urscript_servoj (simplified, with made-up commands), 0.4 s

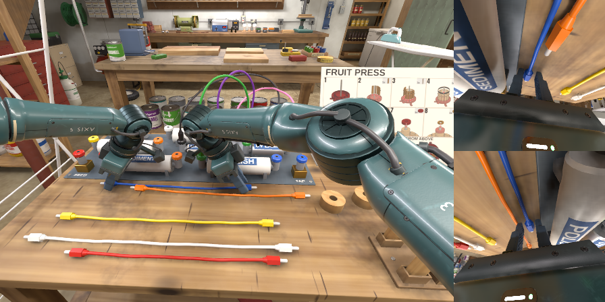R joints 100 -14 -122 44 -76 97 -39, 543 -24 19, 1 -49 -87, 100 3 0, 25. L joints 107 33 -125 78 -93 89 -48, 545 331 16, -1 50 -87, -100 -1 0, 24. Torso joints 216. Base. Head 2 33. Camera 117 4 404, 84 3 -55, 3 -100 0
right: servoj([1.7444, -0.2458, -2.1369, 0.7710, -1.3272, 1.6944, -0.6856])
right: rq_move(198)
left: servoj([1.8628, 0.5749, -2.1752, 1.3692, -1.6251, 1.5515, -0.8295])
left: rq_move(200)
set_torso([0.216])
set_base([0.000, 0.000, 0.0000])
set_head([0.0346, 0.5804])

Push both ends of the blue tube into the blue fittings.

right: servoj([1.7456, -0.2320, -2.1441, 0.7980, -1.3349, 1.6817, -0.6775])
right: rq_move(210)
set_base([0.000, 0.000, 0.0001])
